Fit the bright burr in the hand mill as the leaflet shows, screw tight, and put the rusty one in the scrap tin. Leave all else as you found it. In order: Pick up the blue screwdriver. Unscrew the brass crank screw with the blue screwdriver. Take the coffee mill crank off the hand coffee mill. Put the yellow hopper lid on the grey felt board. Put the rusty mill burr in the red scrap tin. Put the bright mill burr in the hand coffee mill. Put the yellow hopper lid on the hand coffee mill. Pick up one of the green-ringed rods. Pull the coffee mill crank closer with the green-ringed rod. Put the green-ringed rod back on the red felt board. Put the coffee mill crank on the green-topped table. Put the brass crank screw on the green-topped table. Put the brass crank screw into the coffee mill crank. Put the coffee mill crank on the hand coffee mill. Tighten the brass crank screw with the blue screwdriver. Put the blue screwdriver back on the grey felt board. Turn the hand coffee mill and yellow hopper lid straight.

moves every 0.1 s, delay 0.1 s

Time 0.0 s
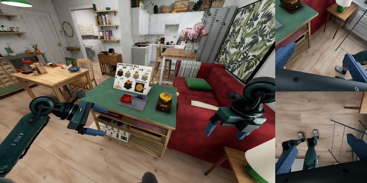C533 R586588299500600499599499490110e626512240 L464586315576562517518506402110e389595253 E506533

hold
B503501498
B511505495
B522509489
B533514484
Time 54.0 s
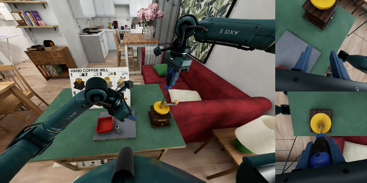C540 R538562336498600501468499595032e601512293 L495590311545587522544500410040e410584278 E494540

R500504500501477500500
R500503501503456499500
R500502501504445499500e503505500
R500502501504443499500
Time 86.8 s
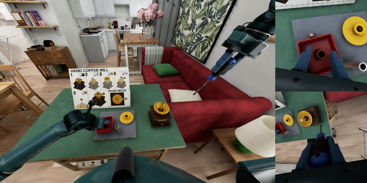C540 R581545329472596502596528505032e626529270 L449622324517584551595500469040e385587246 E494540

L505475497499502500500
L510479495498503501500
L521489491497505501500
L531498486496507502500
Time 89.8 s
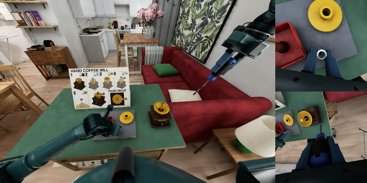C540 R581545329472596502596528505032e626529270 L471627314520589541590500456019e397594254 E494540

L507480502500501500500
L514474504500502500500
L525471509500503500500
L534471512500505500500
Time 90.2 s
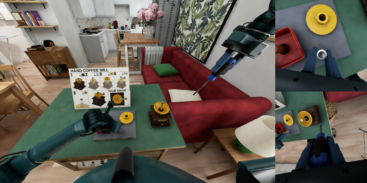C540 R581545329472596502596528505032e626529270 L475618315521589541589500454019e402593262 E494540

L539471514500506500500
L541471515500506500500
L542471515500505500500e534479539
L543471515500505500500e533474537
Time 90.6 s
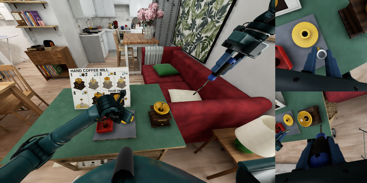C540 R581545329472596502596528505032e626529270 L491606322524589538585500447019e417588278 E494540

L542471515501506500500
L542471514501506499500
L542472515500505499500
L543474515500505500500
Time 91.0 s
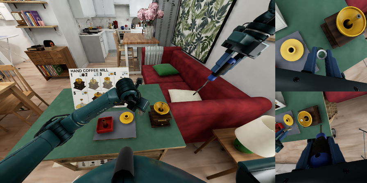C540 R581545329472596502596528505032e626529270 L509594328527589537581500441019e433579290 E494540

L544479516501506500500
L545485516501506499500
L541493515500505499500
L535500512500504499500
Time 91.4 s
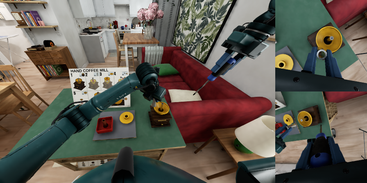C540 R581545329472596502596528505032e626529270 L528586335529589534576500434019e450569295 E494540

L523504508
L511505505501501500500
L503503502
hold
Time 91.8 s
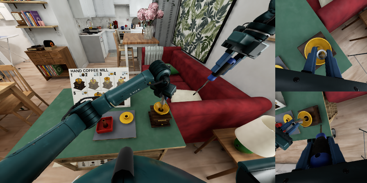C540 R581545329472596502596528505032e626530270 L536587338530589534573500432019e455567295 E494540

hold
L499501500
L500502501
L500503501500500499500
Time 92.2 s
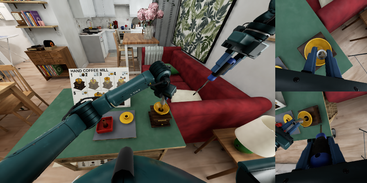C540 R581545329472596502596528505032e626530270 L536588338530589534574500432019e455568295 E494540

L501503500
L500504500
L500504500
L500505500
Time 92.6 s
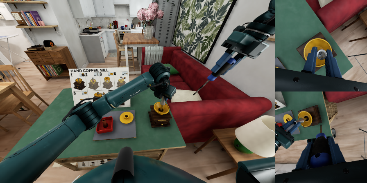C540 R581545329472596502596528505032e626530270 L537590338531589534574500432019e454569294 E494540

L500505499
L500505499
L500504500
L500503500
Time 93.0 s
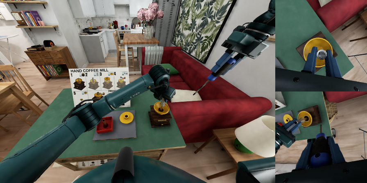C540 R581545329472596502596528505032e626530270 L537592338531589534573500432019e454570294 E494540

hold
hold
hold
L500504500
L500509500
